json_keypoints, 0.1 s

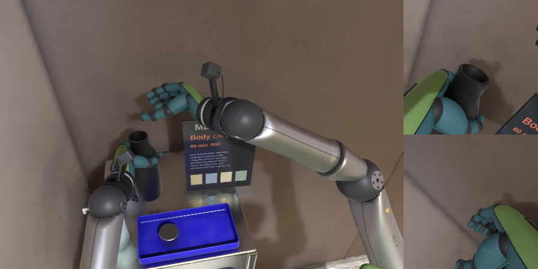R 630 67 373, 63 71 -32, 75 -66 -1, 59, tips 14 10 125, 21 84 126, 4 84 126, -13 84 121, -27 85 109. L 669 57 203, 11 -91 -40, -99 -7 -12, 33, tips 19 -25 123, 21 -73 124, 4 -73 124, -12 -79 121, -28 -85 109. Camera 118 330 771, 60 -47 -65, -62 -78 -1
{"right": {"points": [554.6, -18.4, 411.4, 600.4, 92.9, 373.2, 659.2, 40.9, 372.7], "thumb": [14.5, 10.2, 124.6], "index": [21.3, 83.9, 125.8], "middle": [4.1, 83.7, 125.5], "ring": [-12.7, 84.1, 121.2], "little": [-27.4, 84.9, 109.3]}, "left": {"points": [655.7, 166.2, 250.2, 642.3, 55.0, 199.5, 695.2, 58.6, 205.8], "thumb": [19.4, -24.7, 122.5], "index": [20.9, -73.4, 123.7], "middle": [3.8, -72.9, 123.6], "ring": [-11.9, -78.8, 121.4], "little": [-27.5, -84.6, 108.8]}}

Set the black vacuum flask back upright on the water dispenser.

{"right": {"points": [536.8, -41.7, 446.7, 581.1, 70.6, 409.2, 641.2, 18.4, 408.3], "thumb": [14.6, 9.3, 124.5], "index": [21.2, 84.5, 125.8], "middle": [4.2, 84.4, 125.5], "ring": [-12.6, 84.8, 121.2], "little": [-27.4, 86.2, 108.8]}, "left": {"points": [680.5, 128.7, 239.1, 678.2, 16.5, 192.5, 716.0, 21.0, 195.5], "thumb": [21.7, -52.8, 115.1], "index": [20.1, -57.5, 121.5], "middle": [3.8, -72.5, 123.5], "ring": [-11.8, -73.0, 120.6], "little": [-27.1, -80.8, 109.4]}}
